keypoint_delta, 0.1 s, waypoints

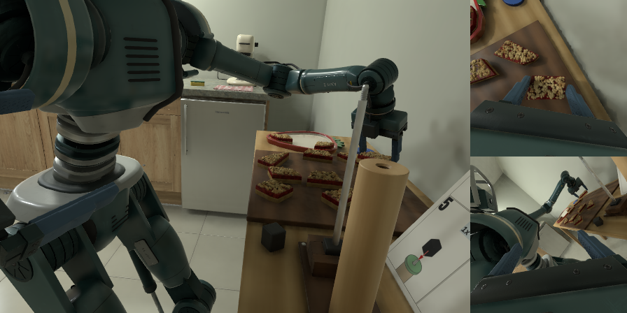R -153 93 257, 43 0 90, 72 60 -34, 110. L 372 232 716, 33 90 28, 65 0 -76, 71. Base. Camera 314, 2 34 94, 100 -5 0

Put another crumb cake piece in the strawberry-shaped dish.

R501500500 L489492592494501525478501496 B500500500
